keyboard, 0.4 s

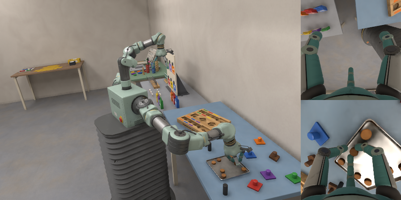R 391 804 983, 33 94 13, -88 35 -33, 23, tips 0 -17 145, 18 9 146, -18 9 146. L 57 432 1854, 0 100 0, 49 0 -87, 142, tips 0 82 147, 71 -41 147, -71 -41 147. Base. Camera 1648, -4 37 93, 99 11 0

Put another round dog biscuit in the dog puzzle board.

R> r21 w3 x15
